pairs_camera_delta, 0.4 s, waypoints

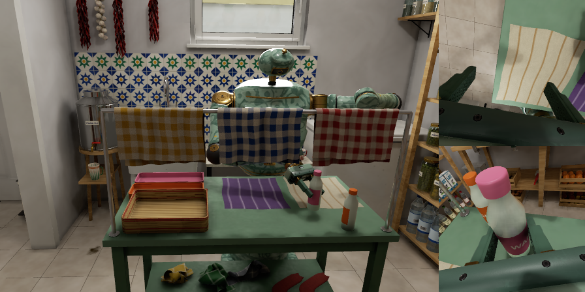R 350 170 1113, 41 66 -63, -89 12 -45, 44. L 561 20 1238, -2 95 30, -100 -1 -2, 110. Base. Camera 596, 2 -95 -30

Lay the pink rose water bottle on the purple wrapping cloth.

R: position x=+1 y=-2 z=+2 rotation rx=-0.1 ry=+0.0 rz=+0.0 grip=-5 | L: position x=+0 y=-2 z=+2 rotation rx=-0.1 ry=+0.0 rz=+0.0 | base forward=-54 left=+8 turn_left=+2.0
